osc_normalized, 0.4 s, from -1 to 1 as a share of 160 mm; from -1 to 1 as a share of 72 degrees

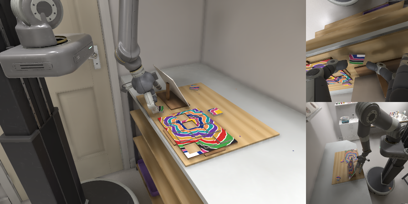R 399 153 898, 37 10 -92, -8 99 8, 48, tips 0 -37 158, 30 125 157, 0 35 160, -30 124 158. Base. Camera 444 -673 1369, -6 87 -48, 100 5 -4

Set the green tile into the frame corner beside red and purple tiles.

[0.013, 0.009, -0.105, -0.001, 0.000, -0.007, 0.36, 0.000, 0.000, 0.000, 0.000, 0.000, 0.000, 0.000, 0.000, 0.000, 0.000, 0.000, 0.000, 0.000, 0.000, 0.000]
